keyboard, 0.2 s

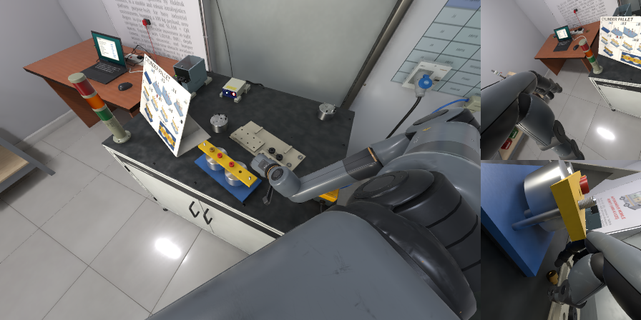R 93 641 419, 26 84 47, -75 -14 65, 19, tips 17 21 124, 26 71 125, 6 44 75, -13 41 66. L -525 121 74, 0 100 0, 48 0 -88, 96, tips 17 13 122, 29 -106 123, 6 -107 125, -18 -107 121. Base. Head -28 54. Camera 674, 0 81 58, 100 0 0

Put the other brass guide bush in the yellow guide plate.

R> w5 k2 e7 j1
